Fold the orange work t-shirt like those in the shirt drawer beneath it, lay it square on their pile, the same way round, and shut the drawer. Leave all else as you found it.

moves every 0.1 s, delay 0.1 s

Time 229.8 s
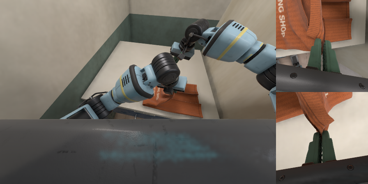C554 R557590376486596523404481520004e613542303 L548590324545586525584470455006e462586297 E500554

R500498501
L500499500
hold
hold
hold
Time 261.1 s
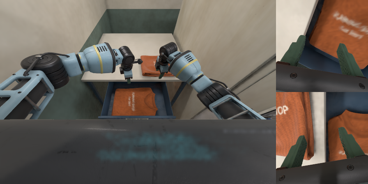C554 R541617383496598522521522405060e584576306 L485618371496598521521522405060e429550316 E500554

B535487452
B540485446
B538486450
B528490462
B513495481
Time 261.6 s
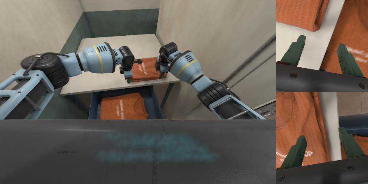C554 R541618383496598521521522405060e583576304 L485619370495598521521521405060e429549314 E500554

hold
hold
hold
hold
hold
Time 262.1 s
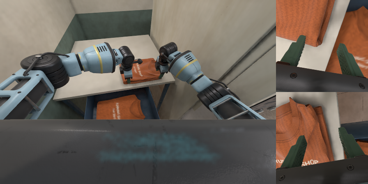C554 R541617383496598522521522405060e583576306 L485618371496598521521522405060e428550314 E500554

hold
hold
hold
R500500500
hold
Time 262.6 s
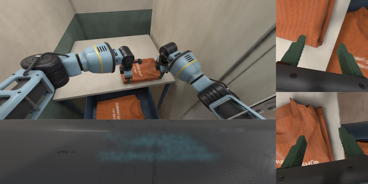C554 R541617383496598522521522405060e582576306 L485618371496598521521522405060e428550314 E500554

Le501493501
R500500500 Le503484502
Le504480503
Le505480502
Le506480502
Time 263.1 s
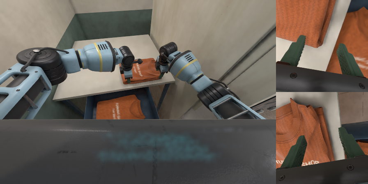C554 R541617383496598522521522405060e582576305 L485618371496598521521522405060e429542314 E500554

Le507479501
Le507484501
L499499501
hold
hold
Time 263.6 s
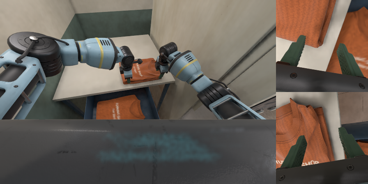C554 R541617383496598522521522405060e582576305 L485618371496598521521522405060e432535315 E500554

hold
R500510505501500500497 L501510503501500500500
R500520510 L501520508502501501497
R500525512501501501500 L500525510502501501500
R500522512502501501500 L500522510
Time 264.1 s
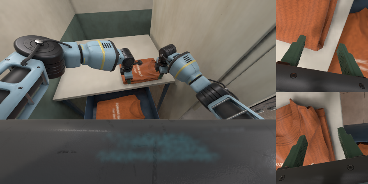C554 R541623386496597522520523405057e579577306 L485624373495597523520523405057e435541315 E500554

R499516506502500500500 L501517505501500500500
R499510501 L500511501
R500508500 L500508500
R500509500 L500508500e504502500
R500509500 L500508501
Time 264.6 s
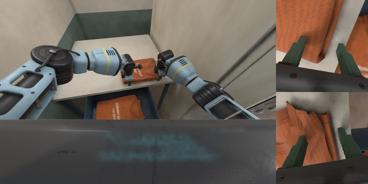C554 R541630388495597524520525405057e577578306 L485631375495597524520524405057e437545315 E500554

R500507500 L500506501
R500505500 L500505499
hold
hold
hold
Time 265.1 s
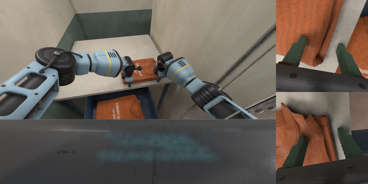C554 R541633389495597524520525405057e577578306 L485634375495597524520524405057e438546315 E500554

hold
R500502501500500500494 L499502502501500500495
R500502503501500500488 L499502504501500500489
R499501504 L499502505501500501500
R499500505502500501494 L500501505502500501494
R499500505503500501500 L499501505503500501500
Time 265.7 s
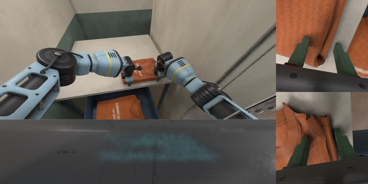C554 R540633390495597525520526405040e576578306 L485634376494597525520526405040e438547315 E500554

R500500504504500501493 L499500504504500500493
R500500504504500501500 L499500504504500500500
R499500504504500501500 L500500504504500501500
R499500502503500500500 L500500503
R500500501
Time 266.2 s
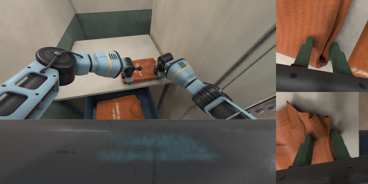C554 R540633391493595532520532407033e578579305 L484634378493595531519532407033e438546315 E500554

hold
hold
hold
R500500500
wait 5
R500502501498500500497 L500502501499500500497
R500503501497500500490 L500503501498500499490
R499502502 L499503502498500499500
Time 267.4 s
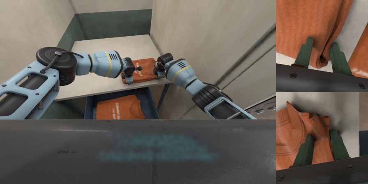C554 R540633392494595530520531407024e576578306 L484634378493595530519531407024e439547315 E500554

R499502503499500499495 L499502503499500500495
R499502504 L499501504
R500502504500500500493 L500501504500500500493
R500501504 L500501504
R500501503500500500494 L499501503500500500494
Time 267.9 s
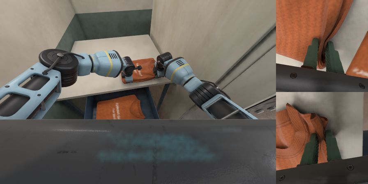C554 R540633393494595529520530407014e574576307 L484634380494595529519530407014e440548315 E500554

R500501503 L499501503
hold
hold
R501503501 L499502501499500500495
R501503501499501500495 L499502501499500500495
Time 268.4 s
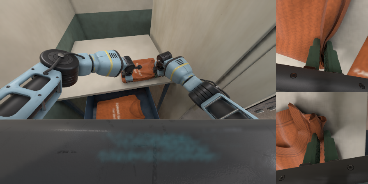C554 R539633394494595529520530407009e573576307 L484634381494595530519530407008e440548315 E500554

hold
R501503500500500499500
hold
hold
hold
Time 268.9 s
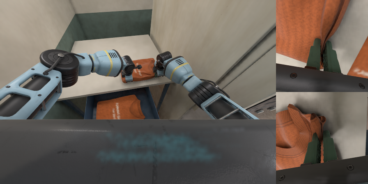C554 R539633394494595529520530407007e573576307 L484634381494596529519530406008e440548315 E500554

hold
R500500499 L499499500
R500496498 L499495498
R500494498 L498493498
R498493497 L497492497
R495494493 L494494493
R492497489 L491496489
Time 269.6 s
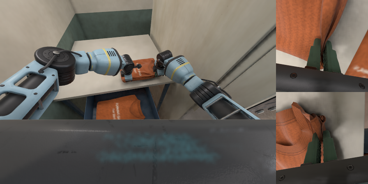C554 R539630393494595529520530407006e575576306 L483631379494596529519530406008e436544315 E500554

R490498487 L490497487e486488499
R490497487e502510494 L490498487
R490497487 L490497487
R489499487 L490499486
R490498488 L489497488
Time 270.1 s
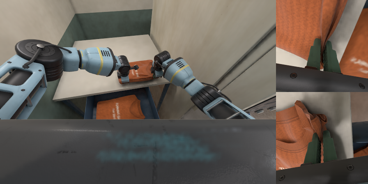C554 R534628386494595529520530407006e577581304 L478629372494596529519530406008e428539314 E500554

R491498488 L490498488
R494499492 L494500492
hold
hold
hold
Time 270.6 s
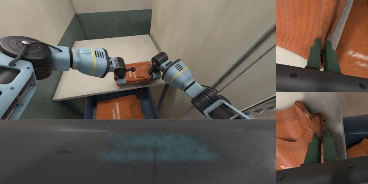C554 R530627382494595529520530407006e578582303 L474628368494596529519530406008e424538314 E500554

hold
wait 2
B499500500
B492504500
B480510500
R499499497500500500500 B466516500
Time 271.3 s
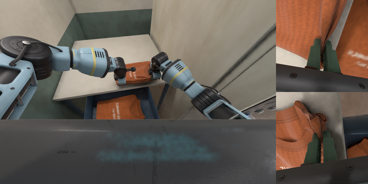C554 R530628381494596529520529406006e576582300 L474628368494596528519529406008e422538311 E500554

B455520500
B450523500
B450523500
B454521500
B463517500
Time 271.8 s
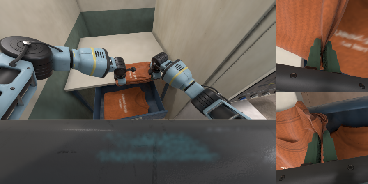C554 R530627382494596529520529406006e577582301 L475628369494596529519530406008e423538312 E500554

B475511500
B489505500
L502502503
hold
hold
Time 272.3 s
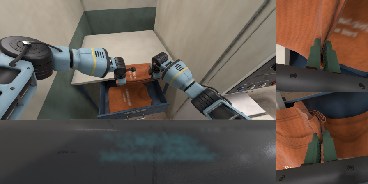C554 R530627382494596529520529406006e578582303 L475628368494596529519530406008e424538314 E500554

hold
hold
hold
hold
hold
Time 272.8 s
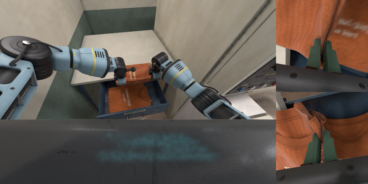C554 R530627382494596529520529406006e578582303 L475628368494596529519529406008e424538314 E500554

hold
R493500495 L493500496500500501500
R486501491 L486501492500500502500
R483502490 L483502490500499502500
R483502490 L483502490499499502500
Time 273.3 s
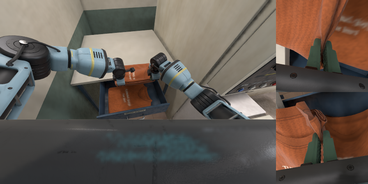C554 R527628379494596529520529406006e576583302 L471628366492595529519530406008e420537313 E500554

R483501490 L483502490499500502500
R484502490 L484503490499500502500
R486506491 L486506491499499503500
R487509492 L487509492499499503500
R488511492499500500500 L488511492499500503500e491511497
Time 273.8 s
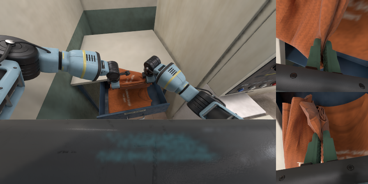C554 R518630374494596529520529406006e573586301 L463631361488595527519529406008e415537311 E500554

R489511492e497499501 L488511492499500503500e491512497
R489511492 L488511492498499503500
R490510493499500500500 L490511493498499503500
R493516493498500500500 L493515493498500503500
R497519495498500500500 L496519494497500502500
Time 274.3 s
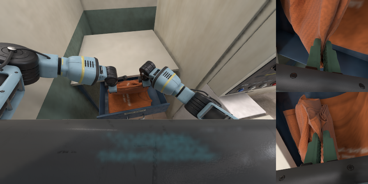C554 R512636370494596527520527406006e570587300 L457637357483595524518527406008e413542310 E500554

R499520495498500499500 L499520495497499502500
R500519495497500499500 L499520496497499502500
R499520495497500500500 L499520495497500502500
R499520495497500500500 L499519495497500502500
R500516493497500499500 L501516493497499502500e504518499
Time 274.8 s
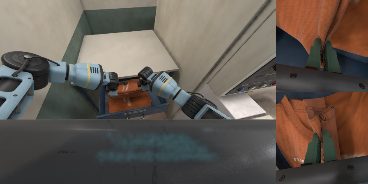C554 R512647367495597522520522405006e567589299 L456648354479596519518522404008e416549311 E500554

R502512491497500499500 L502513491496499502500e502516498
R502512490496500499500 L501512490495499502500
R502511490496500499500 L502511491495500501500
R502512490495500499500 L502512490495500501500
R503512490495500499500 L502511490495499501500
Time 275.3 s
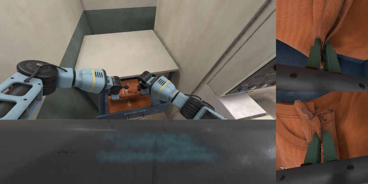C554 R512654362497599515520515403006e566591297 L457655349476597510518515403008e419556310 E500554

R503507489496500499500 L502507489496499501500
R503503487496500499500 L502503487496500500500
R503501486495500499500 L503501486495500500500
R503501487495500499500 L503501486495499500500
R503501487495500499500 L503501486495499500500
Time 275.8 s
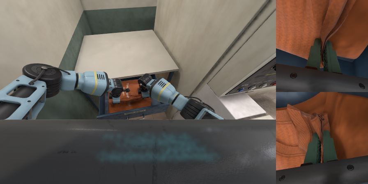C554 R514656355499600507521507402006e568592296 L458657343476597502519507402008e419558310 E500554

R503501486495500499500 L502501487495499499500
R502501486496500499500 L502501486495499499500
R502501487496500499500 L502501486495499500500
R503501487495500499500 L502501486495500500500e502499500
R503500487495500499500e501504495 L503501487496500500500
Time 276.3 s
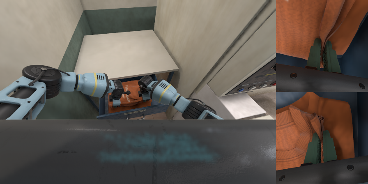C554 R515657348500600499521499402006e570594294 L460658335477597493521498402008e419558309 E500554

R502500492 L502500492497500500500
hold
hold
hold
hold
hold
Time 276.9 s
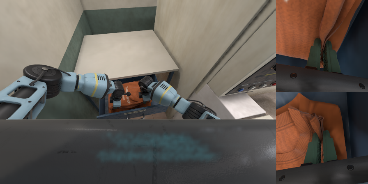C554 R516657346501600496521495402006e570595294 L460658333477597490521495402008e419558310 E500554

hold
R500499498499500500500 L500500497500500499500
R501499496 L501500496499499498500
R501500495498500500500 L501500495499499498500
R501500495498500499506 L501500495499500498505
L500500496
R500499497500500500508 L500500497499500500505
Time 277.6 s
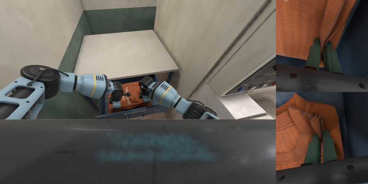C554 R516657343502600493521493402013e571595293 L461658331480597489521494402013e417558309 E500554

R501500497 L500500497499500500500
R501500497499500500506 L501499497499500500506
R500500497498500500500 L501499497499500500500
R500499497498500500506 L501500497499500499506
R501499496 L501500497498500499500
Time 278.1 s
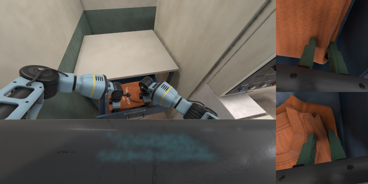C554 R517657342501600492521492403029e571596293 L461658329480597488521492403030e416558309 E500554

R501499496499500499500 L500499497
hold
hold
L500500500
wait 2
R500492500 L500492500
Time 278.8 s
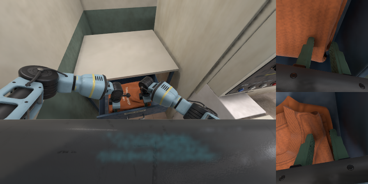C554 R517656341502600491521490403030e571596293 L461657328481597486521490403030e416558309 E500554

R500484500 L500484500
R500481501501500501500 L500481501501500500500
R500483501 L500482500
R500482501501500500500 L500482500501500501500
R501481501501500500500e509491507 L500482500
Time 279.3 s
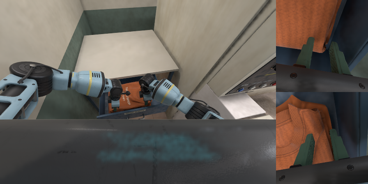C554 R517648341502600492521492403030e574594294 L461649328481597487521491403030e413553309 E500554

R508481503502500502500e518491506 L499484499502500501500
R517480507504501503500e524494501 L498485499504500502500e499486502
R520478508505501504500 L499486498505500503500
R520477509505500505500 L500485499506501504500
R520479508505500505500 L498485498505501504500
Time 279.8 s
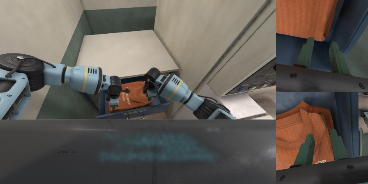C554 R524637344496600499520499402030e586590295 L461640328477597494521499402030e412546310 E500554

R520479509505500504500 L498485498505501503500
R520478509505500504500 L498485499505501503500
R519479508504500504500 L499487498505501503500
R512487505503500503500 L500492499503500502500
R503496502501500501500 L500497500
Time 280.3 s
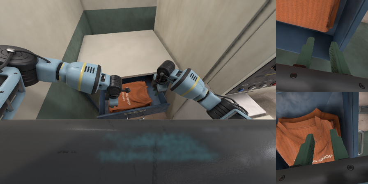C554 R534625348488599508520510402030e597587293 L460633327471596504519510402030e412541310 E500554

hold
hold
R492507498499500498494
R483513496497500495488
R478515495496500494500
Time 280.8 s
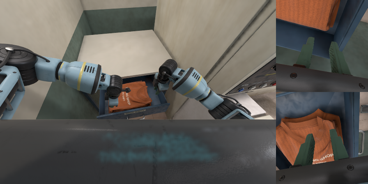C554 R532627348490599507520508402018e593587295 L460632327471596504519510402030e412541310 E500554

R478514496497500495494
R480515495497500495500
R481515495497500495496e474504503
R484517496498500497500e479506500
R488521496499500499494
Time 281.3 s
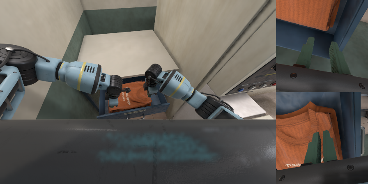C554 R521635346500600500521500402006e580589297 L460632327471596504519510402030e412541310 E500554

R491523496500500500500
R491520497
R494512498
hold
hold
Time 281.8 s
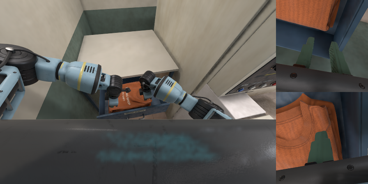C554 R517644344500600500520500402000e577592296 L460632327471596504519510402030e412541310 E500554

hold
hold
hold
R494509497498500500500
R488518493496500499500
R484522491495500499500
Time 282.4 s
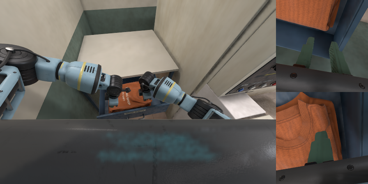C554 R514648343501600497520497402000e574592296 L460632327471596504519510402030e412541310 E500554

R486520493495500499500
R492517496
R497514499498500500500 L500500500
R500513500
R500512499499500499500
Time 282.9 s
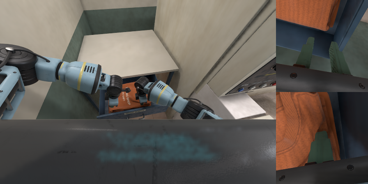C554 R510657341502600491520491403000e567593295 L460632327471596504519510402030e412541310 E500554

R501508497
R502502494
R503500492
R503500493
R502494496
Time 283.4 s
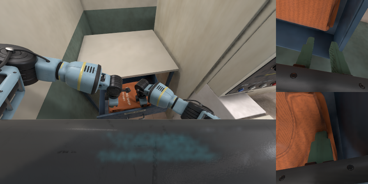C554 R511659338502600491520490403000e569595294 L460632327471596504519510402030e412541310 E500554

R502487499e505501499
R502484500
R502483500
R507473505503500501500
R513464509505500502500
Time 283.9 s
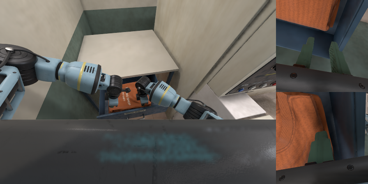C554 R513649338502600492520492402000e573594294 L460632327471596504519510402030e412541310 E500554

R517461511506500501500
R517462511506500501510
R520470512505500503508
R524479514503500505508
R526483515503500505500
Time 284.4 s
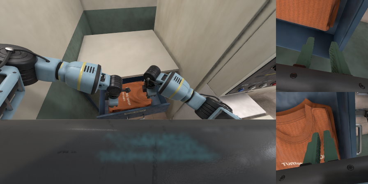C554 R524632345497600502520503402007e586588296 L460632327471596504519510402030e412541310 E500554

R526483515503500505513
R526483515503500505500
R525485514503500505500
R515491509
R505497503
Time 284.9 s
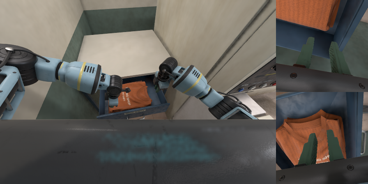C554 R536624352488599508520510403020e597585295 L460632327471596504519510402030e412541310 E500554

hold
hold
L508503493506501499497
L516505486511502499493
L520506482512502499500
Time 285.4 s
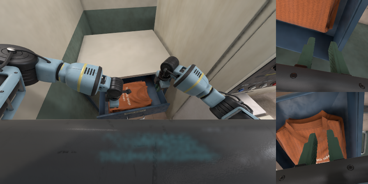C554 R536624352488599508520510403020e597585295 L463633324472595512518517403023e414542310 E500554

L520506482512502499497
L519506483512502498500e520508505
L519505483512502498496
L520505483512502498500
L520506483512502499496
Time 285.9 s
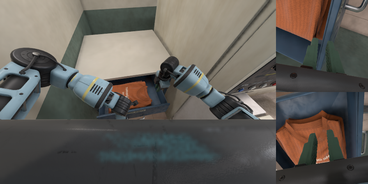C554 R536624352488599508520510403020e597585295 L474636314475591534515539409016e425547313 E500554

L519505483512502499500
L519506484512502498500
L520510493512502498500
L520514502512502498496
L520515507511502498500e528516496
